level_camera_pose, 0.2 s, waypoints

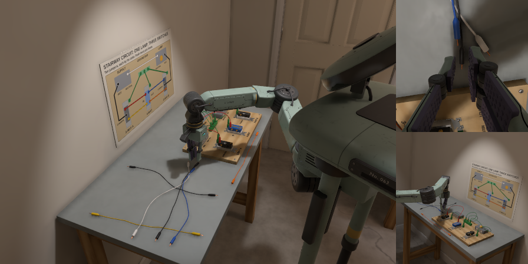R -28 769 1026, 0 100 0, -82 0 57, 17. Base. Camera 823, -1 54 84, 100 2 0
R493692506500600500418500557017 B500500500

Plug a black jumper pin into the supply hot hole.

R492698505500600500418500557017
